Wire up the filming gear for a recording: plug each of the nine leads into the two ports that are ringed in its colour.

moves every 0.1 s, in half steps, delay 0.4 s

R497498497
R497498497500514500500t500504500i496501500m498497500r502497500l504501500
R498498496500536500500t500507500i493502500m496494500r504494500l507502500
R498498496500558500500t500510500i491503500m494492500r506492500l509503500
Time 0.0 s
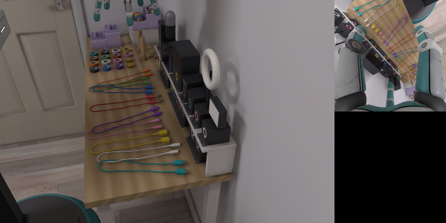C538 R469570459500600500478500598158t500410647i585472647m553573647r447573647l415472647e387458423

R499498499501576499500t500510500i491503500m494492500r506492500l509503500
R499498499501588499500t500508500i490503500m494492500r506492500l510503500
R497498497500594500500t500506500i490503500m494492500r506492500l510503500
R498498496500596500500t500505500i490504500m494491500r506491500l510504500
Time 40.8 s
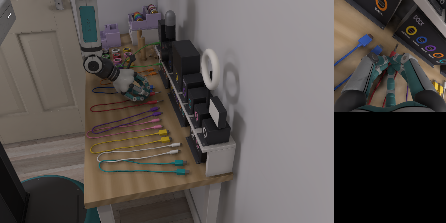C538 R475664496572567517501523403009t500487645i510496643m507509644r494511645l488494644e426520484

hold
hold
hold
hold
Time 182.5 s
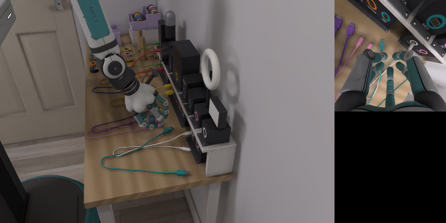C538 R489649428550586511496515401028t500477646i520493646m513517646r487517646l478493646e427498427

R503524416500514492500t500499501i501500501m501501501r499501501l499499501
R505536432501514493500t500500501i500500501m500500501r500500501l500500501
R505538453501512493500t500497502i506498503m504506503r496505503l495498503
R503532470500508494500
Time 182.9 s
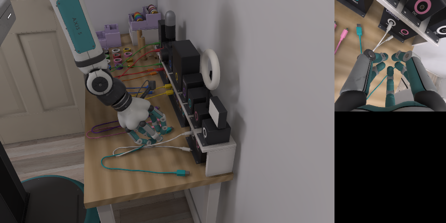C538 R490649405557582506485517403018t500481645i515495644m509513644r490513644l483495644e424501413

R501518487500504497500
R498504496l499500501
hold
hold
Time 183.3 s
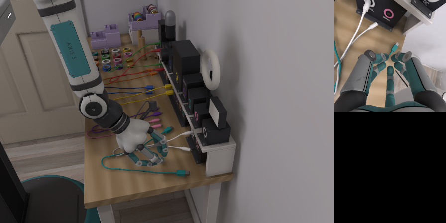C538 R491657394561579501477519404024t500479646i518494646m512516646r488516646l481494646e426510406

R499498501
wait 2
R514500499500504503500t500496500i504499500m502503500r498503500l496499500
R531502498500506506500t500493500i508497500m504506500r496506500l493498500
R544504499499508507500t500492500i508497500m504506500r495507500l492498500
R551506500499508510500t500495500l495498500
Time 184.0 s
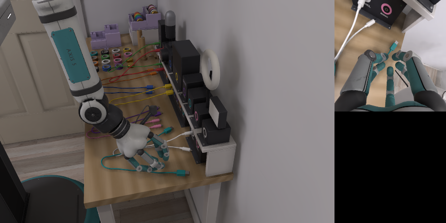C538 R491658393562579501477519405026t500479646i519494646m513517646r488517646l480493647e426511405

R552512502501510511500
R551516500499510510500
R541522499
R530524500
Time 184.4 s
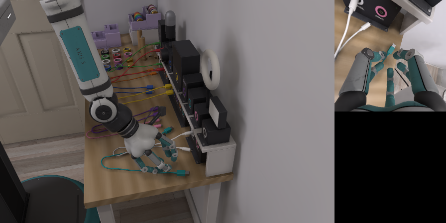C538 R499659393558581498471518406040t500472646i526491646m516522646r484522646l473492647e429514409

R516522501
R509518502
R504512501
R500506500t500502500i499501500m499499500r501499500l502501500
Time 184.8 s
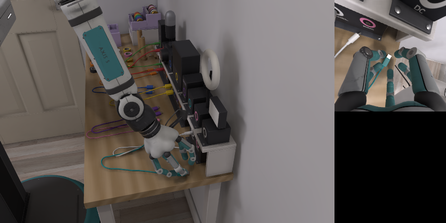C538 R509664393553585495466516407043t500470646i528491646m517524646r482524646l472491647e432521412

R497504500t500505500i496502500m498496500r502497501l503502500
R496506502i494502500r502496501l503502500
R494506500t500505500m497496500l503502501
R494504500t500505500i495501500m497496500r499499501l500501501
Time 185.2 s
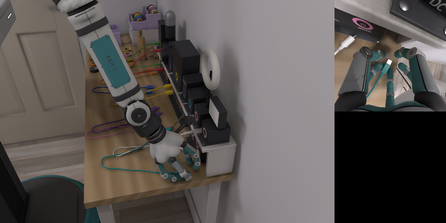C538 R511667393553585495466516407042t500470646i528491646m517524646r483524646l473491646e433524412

Rt500505500i495501500m497496500r497501501l497500501
Rt500501499i498501499m499499499r499498500l500502500
Rt500502498i495502497m497496497r502494498l505503498
Rt500505497i492503495m495493495r504491496l509505496
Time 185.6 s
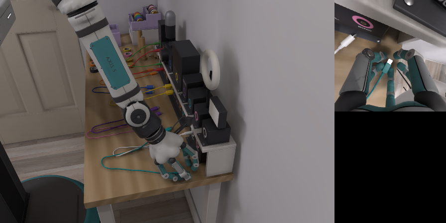C538 R511668393553585495466516407031t500476647i523493646m514520646r488520646l479491646e433525412

Rt500506497i492503495m495493495r504491495l509505495
Rt500504498m496495497
Ri498501499r501492497l505506497
Ri499500500m499499500
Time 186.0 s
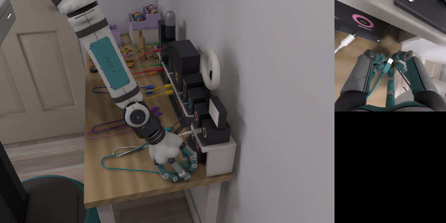C538 R510668393553585495466516407024t500480645i518494645m511515645r490518645l481491645e433525412

R497494500
R497492500
R499488501
R499484501
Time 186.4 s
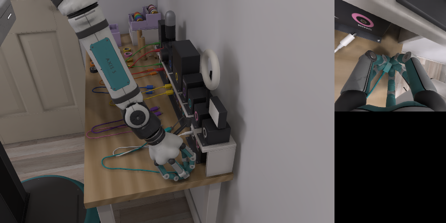C538 R510669393553585495466516407015t500485643i512496641m508511642r493517644l485490644e433525412

R499482501
R497480500
hold
hold
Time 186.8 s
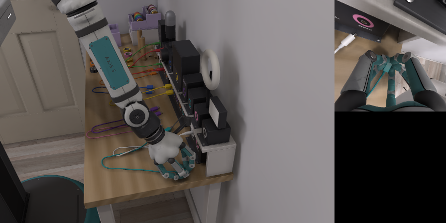C538 R510667393553585495466516407015t500485643i511496641m508511642r493517644l485490644e433523412

hold
R500496500
hold
hold
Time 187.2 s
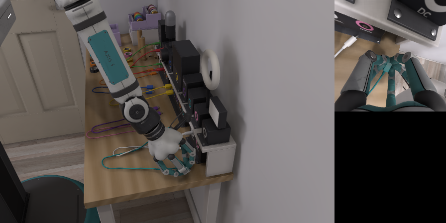C538 R510664393553585495466516407015t500485643i511496641m508511642r493517644l485490644e432521412

R493486505500498500500
R486472509500494500500
R481462518500492500500
R477460525500490500500
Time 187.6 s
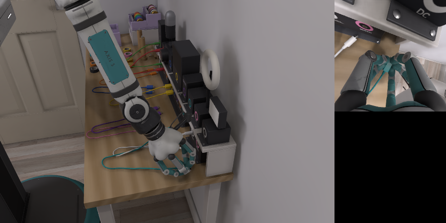C538 R510664393553585495466516407015t500485643i511496641m508511642r493517644l485490644e432521412

R476464538500488500500
R474468552500486500500
R472480567501486501500
R473490572501484501500
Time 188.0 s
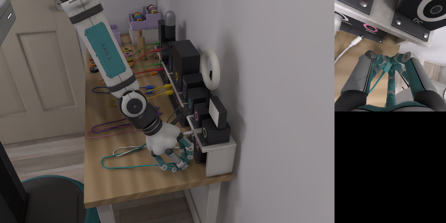C538 R508658396553585497470516406015t500485643i511496641m508511642r493517644l485490644e430513413

R476498578500484500500
R477502576500484500500
R481514572500484500500
R488526564501484499500
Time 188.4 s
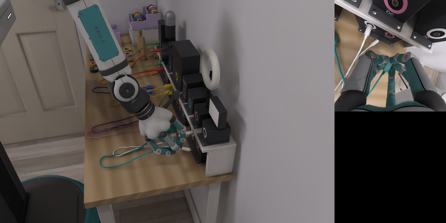C538 R502653408553585503480516403015t500485643i511496641m508511642r493517644l485490644e429506419

R497538551501486499500
R503542535500488500500
R507540522500490500500
R506534514500492500500
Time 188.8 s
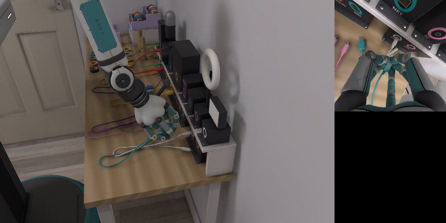C538 R498655425552585509492516402015t500485643i511496641m508511642r493517644l485490644e431507426

R505528510500492500500
R503520506t500501500i498501500m498498499r502492497l506506497
R502510504t500499501i501500501m500501501r500495499l503505499
R499504501t500494502i507498503m504505503r496500501l497502501
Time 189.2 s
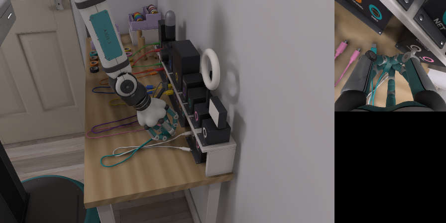C538 R499664432551585514500516401015t500485643i511496641m508511642r493517644l485490644e435515429

Rt500488503i514496504m508511504r492506502l490500502
Rt500487503i515495504m510514504r490509502l487499502
Rm509513503r489508502l487500502
Rm508510502r492504502l488501502
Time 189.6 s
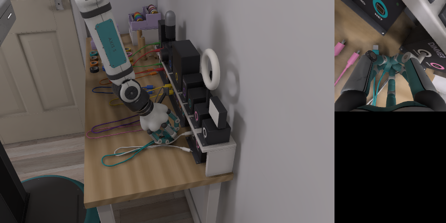C538 R500668433551585515503516401015t500485643i512496642m508511642r494517644l485490644e436519429

Rr492503502l489501502
R497500500i501500500m505504501r493503502l490501502
R493490499r493503502l490501503
R489478498m504501501r493503502
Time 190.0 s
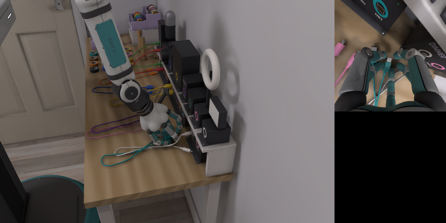C538 R500668433551585515503516401040t500471647i527491646m516524646r486523645l476490645e436518429

R481468494m503500501r496502501
R476462494501498499500m502499501r502499500l502499500
R480474495m499498500r504498499l506499499
Rm497497499
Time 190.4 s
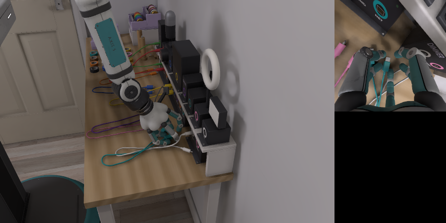C538 R500666433551585515503516401047t500470647i528491647m519528647r480525647l468492647e435516429

Rm497497499l504500499
hold
R496496499t500502500i499500500m498498500r501499500l503501500
R488484495500504500500t500505500i495501500m496496500r503496500l505502500
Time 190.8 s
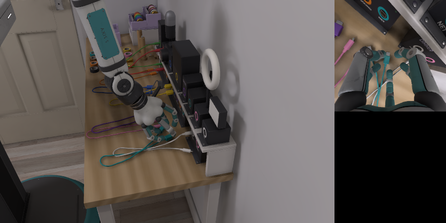C538 R496661432551584516504516401047t500470647i528491647m520527648r481525647l469491647e433511428

R481470488500506500500t500505500m496496500l505502500
R477462471500508500500t500505500i495502500m496495500r503496500l506502500
R478462453500510500500t500504500i495502500m497495500r503496500l505501500
R489474431501512499500t500502499i498501499m499497499r502499499l503501499
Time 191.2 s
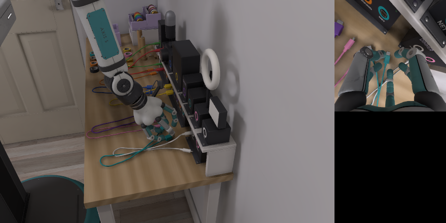C538 R495660432551585516504516401042t500472647i527491647m518524647r482524646l472491647e432509427

R504492418501514499500t500505498i493502497m496494497r505495497l507502497
R516514426499514499500t500501500i499501500m499499500r501498500l501500500
R518532444499512499500t500502499i497501499m497497498r502497499l504501498
R518538468500510500500t500504498i494502497m495494497r503495497l507502497
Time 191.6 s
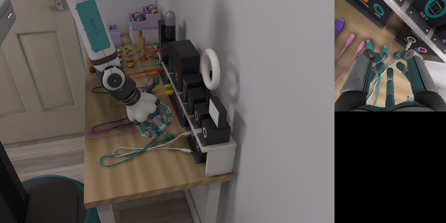C538 R491653424552584512497516401030t500478647i521493647m513518647r486519647l479493647e428503422

R515532486500508500500t500499501i501500501m501501501r500501501l498500501
R507518495i503499502l496499502
hold
Rr499501501
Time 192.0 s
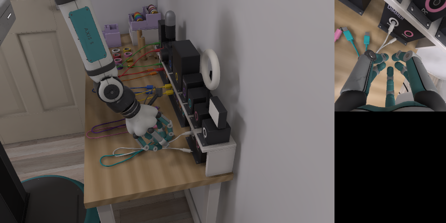C538 R495657409554584508487517402022t500481645i518494645m511515645r488516645l483494645e429510415

Rm501501500
hold
hold
R509510505500502500500
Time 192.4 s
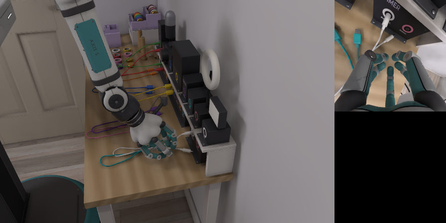C538 R497661408554584506485517403025t500479647i519494646m512516647r488517646l481494646e430512415

R518520513501504499500
R521524524500504497500
R517520532499504499500
R506510538
R497502543
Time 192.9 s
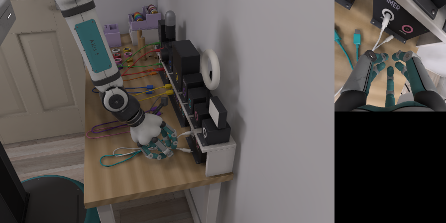C538 R498663409554584506484517403026t500479647i520494646m512517646r488517647l480494646e432515416

R495498538
R496498529
R495498514
hold
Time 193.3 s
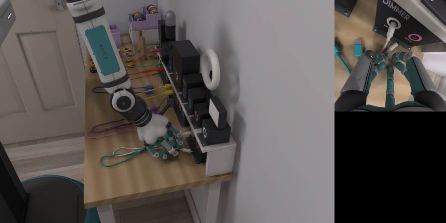C538 R501666416555584504482517403026t500479647i520494646m512517646r488517647l480494646e434518422

hold
Rt500498500
hold
Rt500498501
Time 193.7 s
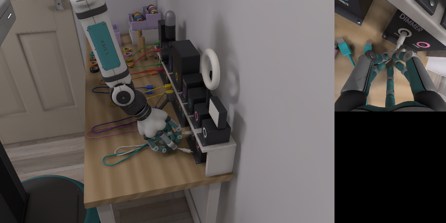C538 R501666421555584504482517403025t500480646i520494646m512517646r488517647l480494646e435517425

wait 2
R498500509500504500500
R497502516500506500500
R496506513500504500500
R496510504
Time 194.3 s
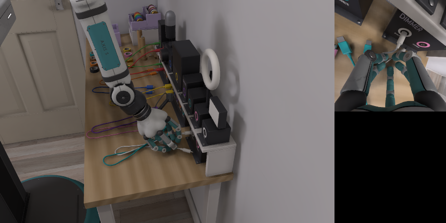C538 R500666421555584504482517403026t500479647i520494646m512517646r488517647l480494646e435517425

R497510500
R497508500t500501500i498500500m499499500r501499500l501500500
R497506500t500502499i496501498m498497498r502497498l502501499
R497506500t500505498i491502496m495494497r504494497l506503498
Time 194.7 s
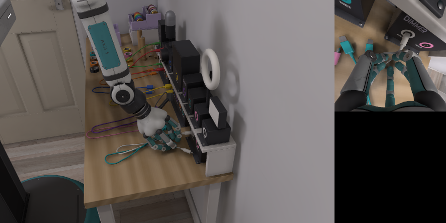C538 R500668423555584503479517404026t500479647i520494647m512517646r488517647l480494646e435518427

R497506500t500505498m496494497l505503498
R497504500t500503499
R497502500m498498499r501498499
R496502499
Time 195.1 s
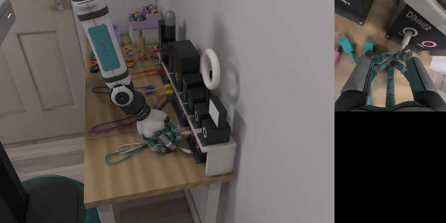C538 R500669423555584503479517404020t500482646i519495646m511515646r490515645l484494645e436519427

R496502499r500498500l500501500
R494504500t500501500i499500500m499499500
Rr500499500
Rm499499499l500501500
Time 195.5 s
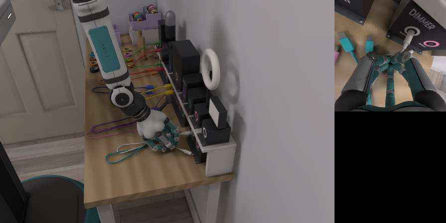C538 R500670423555584503479517404010t500486644i512496643m508510643r493510643l489496643e436520427

Ri498501499m498498499r500499500
R497502497
R498502487
R497502476500498500500t500501500
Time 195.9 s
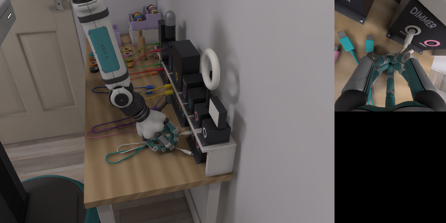C538 R499670423555584503479517404009t500487644i512496643m508510644r494509643l490496642e436520427

R498500463500494500500
R499500453500492500500
R497502446500494500500
R497502444500494500500
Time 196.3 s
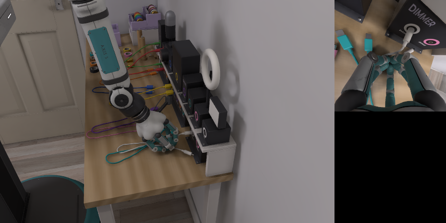C538 R499670421555584503480517404008t500486644i512496643m507509644r494508642l490495642e436520425

R494500446500492500500
R494500465
hold
hold
